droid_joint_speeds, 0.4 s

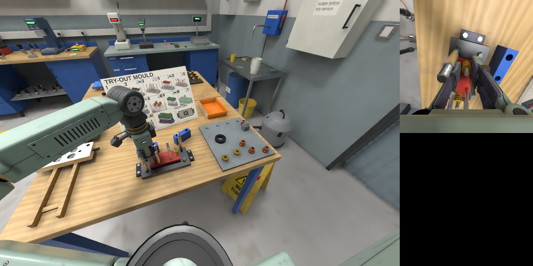R joints -73 109 77 123 67 91 -155, 604 53 70, 0 0 -100, 97 23 0, 23. Torso joints 619. Base. Camera 234 -27 494, 69 -24 -68, -33 -94 0

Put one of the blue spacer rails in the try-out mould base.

[0.02, 0.12, -0.19, -0.17, -0.20, 0.15, 0.10, 0.81, 0.000, 0.000, 0.000, 0.000]
